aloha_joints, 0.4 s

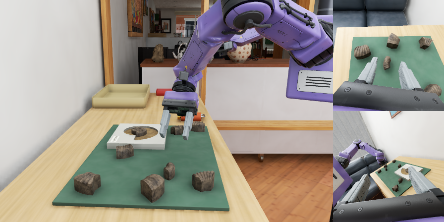R joints 139 59 26 104 47 -74 98, 487 -160 324, 1 100 -7, 98 -2 -18, 94. L joints 139 63 19 125 30 123 112, 364 452 120, -15 69 -71, 98 22 0, 54. Torso joints 698. Camera 25 1075 371, 49 -84 -26, -86 -50 0
[2.431, 1.103, 0.327, 2.181, 0.528, 2.140, 1.959, 0.57, 2.428, 1.029, 0.461, 1.815, 0.828, -1.284, 1.704, 1.00, 0.698]

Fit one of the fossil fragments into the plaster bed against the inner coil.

[2.265, 1.168, 0.315, 2.108, 0.449, 1.997, 2.047, 0.48, 2.429, 1.030, 0.461, 1.815, 0.828, -1.284, 1.705, 1.00, 0.698]
